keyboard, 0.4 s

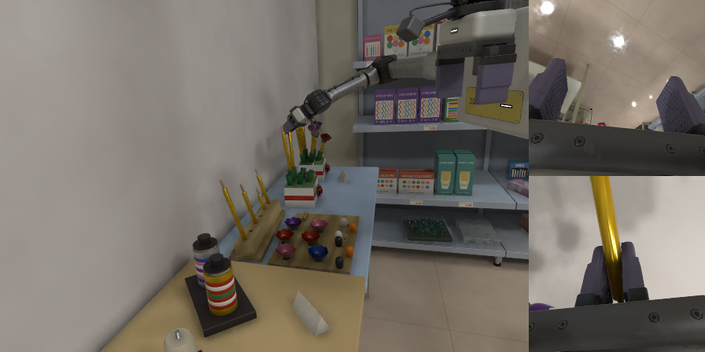R 71 242 1378, -76 60 25, -46 -22 -86, 13. L 298 59 507, 0 100 0, -1 0 100, 94. Base. Camera 525, -3 30 95, 100 9 0

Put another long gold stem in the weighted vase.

R> f10 s3 x2
